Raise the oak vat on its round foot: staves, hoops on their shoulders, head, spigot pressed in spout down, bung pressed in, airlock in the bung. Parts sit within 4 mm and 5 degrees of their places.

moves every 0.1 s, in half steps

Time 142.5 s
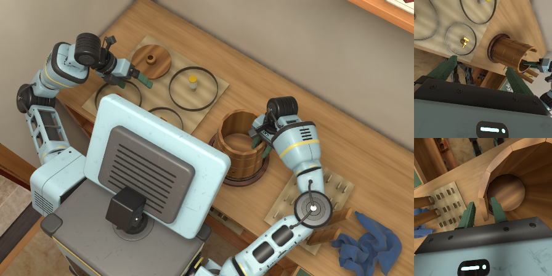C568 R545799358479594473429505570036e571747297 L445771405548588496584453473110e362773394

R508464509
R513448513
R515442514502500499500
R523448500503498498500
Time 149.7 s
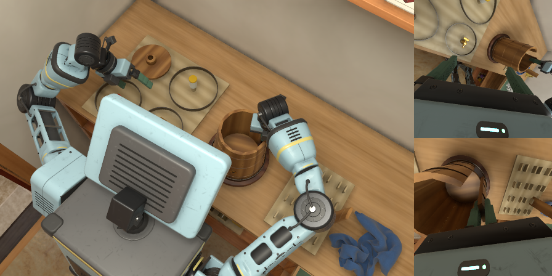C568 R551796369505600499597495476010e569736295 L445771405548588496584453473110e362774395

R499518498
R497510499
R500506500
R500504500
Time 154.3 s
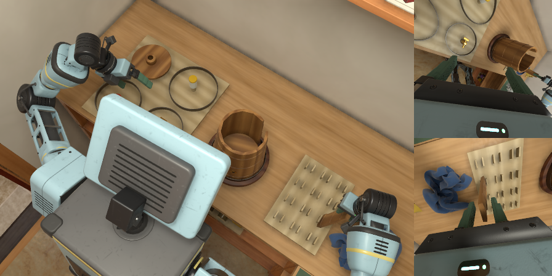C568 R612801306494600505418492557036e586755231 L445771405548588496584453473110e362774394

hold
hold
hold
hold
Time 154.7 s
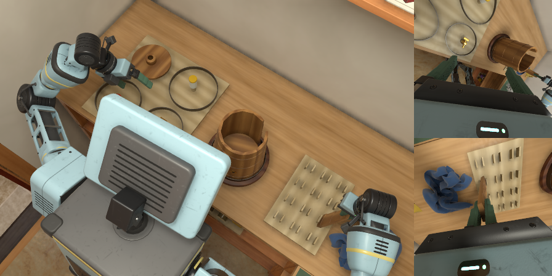C568 R612801306494600505418492557010e586755231 L445771405548588496584453473110e362774394

R500488500
R500468500
R500450500
R499444503
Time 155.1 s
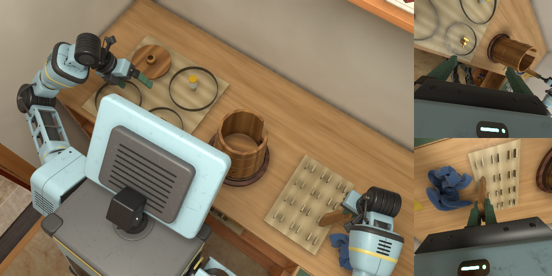C568 R612794305494600506418492557010e586754232 L445771405548588496584453473110e362774394

R495454515
R484472535e502482527
R470486560500514500500e503478540
R457496584500538500500
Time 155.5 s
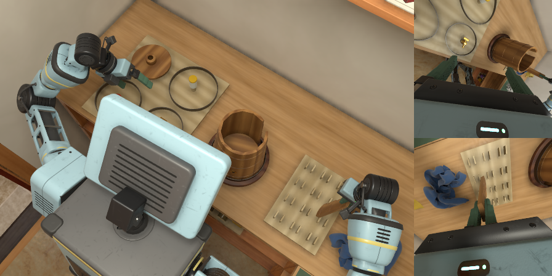C568 R608789315495600506423492564010e587750238 L445771405548588496584453473110e362774394

R450500592500558500500
R450502588500568500500
R454500579500572500500
R457500572500572500500
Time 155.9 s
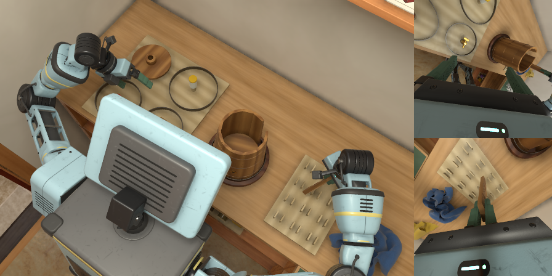C568 R597789333498600507464493593010e587747252 L445771405548588496584453473110e362774395

R458500571500572500500e491482559
R460502570500572500500e487480561
R460500570500572500500e484482563
R461500567500572500500e481486567
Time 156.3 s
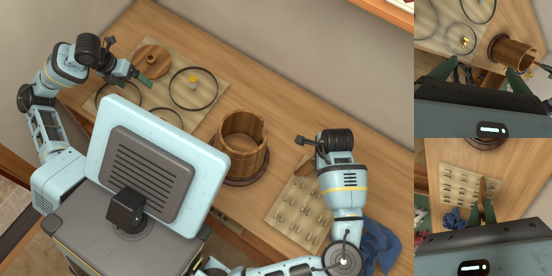C568 R589789347501600507510493599010e584743266 L445771405548588496584453473110e362773394

R462502569500572500500e478486569
R463502571500572500500
R462500574500572500500
R460498577500574500500
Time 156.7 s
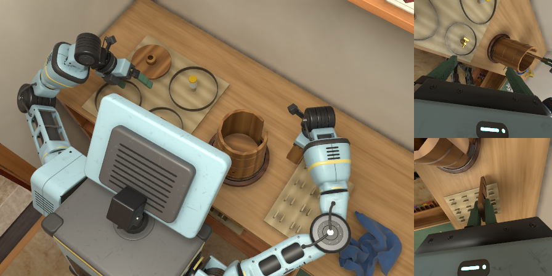C568 R580789364504600505565494576010e578740282 L445771405548588496584453473110e362774395

R457502581500572500500
R454502583500570500500
R444502570502564499500
R429502545501552497500
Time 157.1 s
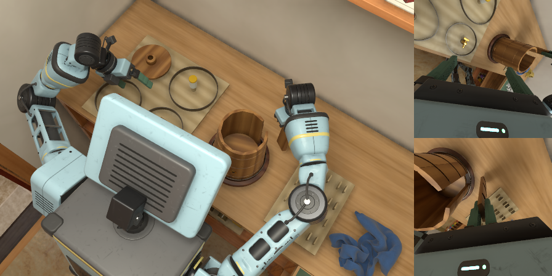C568 R570790379505600502592495540010e567740300 L445771405548588496584453473110e362774395

R423502515500532500500
R426500493500514500500
R446500488e499484491
R474500492
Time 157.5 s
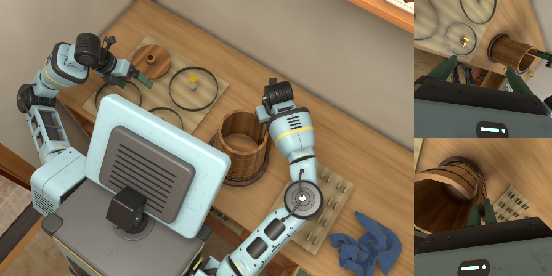C568 R555790379506600502596494526010e564738302 L445771405548588496584453473110e362774395

hold
hold
hold
hold
R493500500
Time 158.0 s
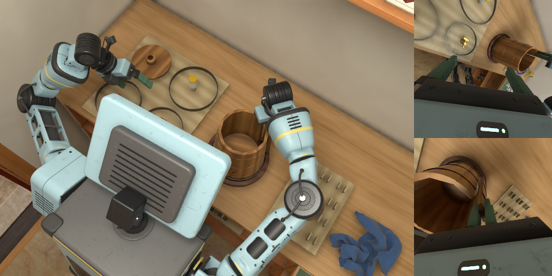C568 R555791379506600501596494526010e564738302 L445771405548588496584453473110e362774395

R485500498
R484502496501500502500
R486504496
R492510498
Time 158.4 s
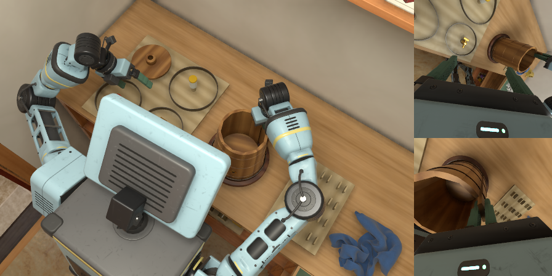C568 R552791379505600502596494526010e564737302 L445771405548588496584453473110e362774395

R495514499
R497520499
R499524498
R500524500
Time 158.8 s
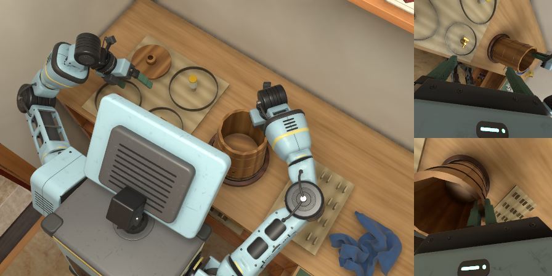C568 R551795379505600502596495526010e565739302 L445771405548588496584453473110e362774395

R500518500
R500512500
R498508501
hold
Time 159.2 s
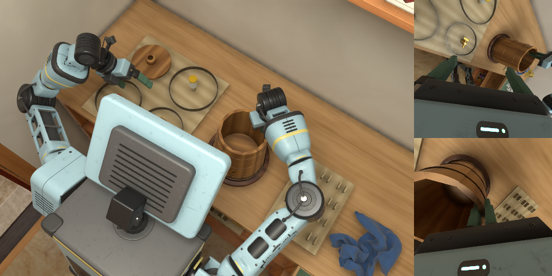C568 R551798379505600502596495526010e565741302 L445771405548588496584453473110e362774395

hold
hold
R500502500500500500526
hold
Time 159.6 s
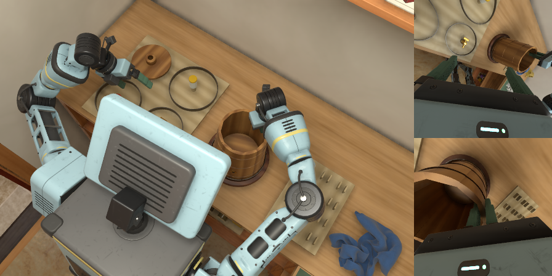C568 R551799379505600501596494526020e565741302 L445771405548588496584453473110e362774395

hold
hold
hold
hold
R500488500 L515506491
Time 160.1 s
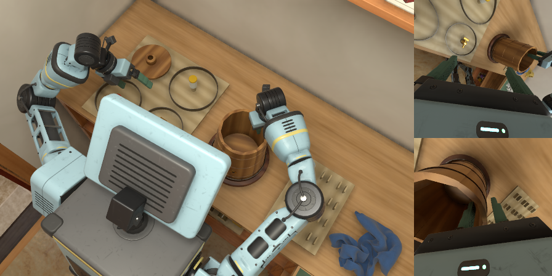C568 R551799379505600501596495526036e565741302 L445771405548588496584453473110e362774395

R499468498 L543516475
R497452499 L570526457
R497444499 L587532446
R497440499 L595536441
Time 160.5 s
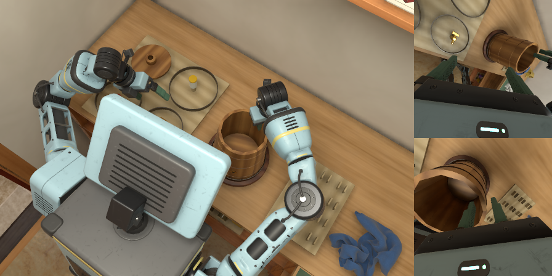C568 R551788378505600502596495526036e564737302 L461777395548588496584453473110e373777399

R498434501 L597536440
R498448501 L589534443
L575528451
R500496500 L551520468
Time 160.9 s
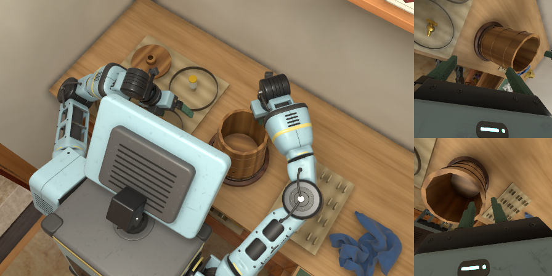C568 R550780378505600502596495526036e562733302 L479784384548588496584453472110e392781403

L522510487
hold
R497500499
hold
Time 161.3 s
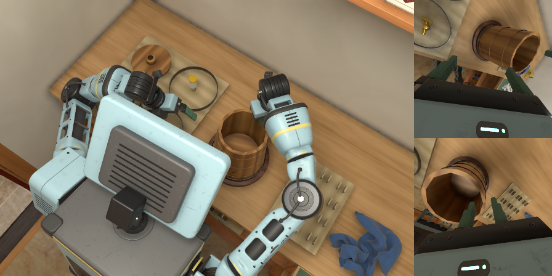C568 R550779378505600501596494526036e562733302 L480785383548588496584453472110e394782403

B500501499
B499505498
L500500500 B499510495
B498515493
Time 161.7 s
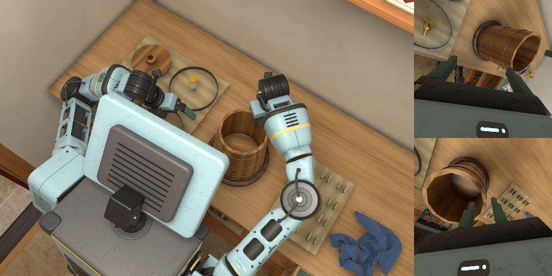C568 R549780378505600502597495525036e560733302 L479784384548588495584453472110e393782404

R497500502 B498520490
B497525488
B497529486
B497532485
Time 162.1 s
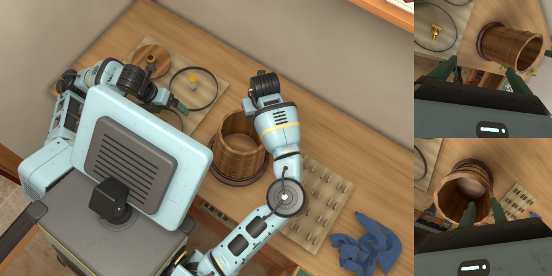C568 R543780380505600501598495521036e552733303 L473785388548588494582453468110e389782411

B496534484
B496536484
B496537483
B496536482
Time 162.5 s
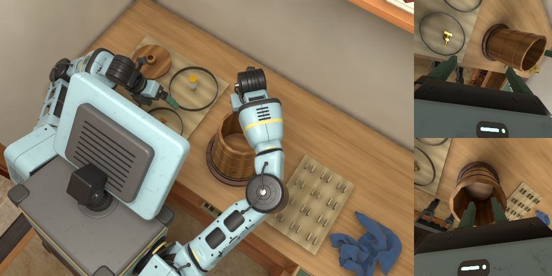C568 R534780383505600501599494516036e540733306 L464784395547588491581453464110e382782422

B496535483
B497534484
B497532485
B497529486
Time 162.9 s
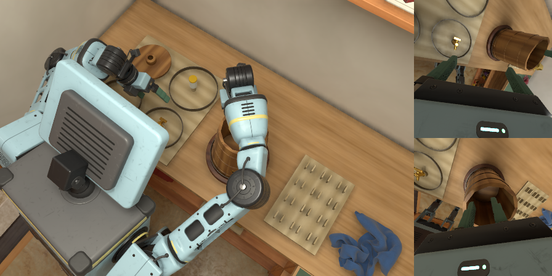C568 R526780387506600501599494511036e528733309 L457785401547588489579453461110e376782432

B497526488
B498521490
B498516492
B498511494
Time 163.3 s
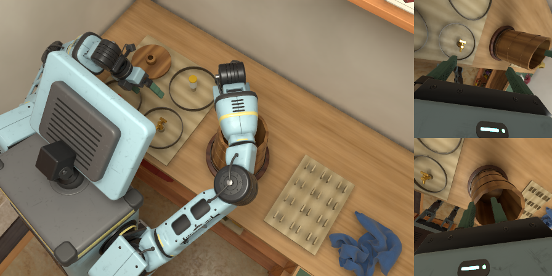C568 R521780389506600500599494509036e521733311 L453785405547588487578453458110e373782439

B499506497
hold
hold
hold
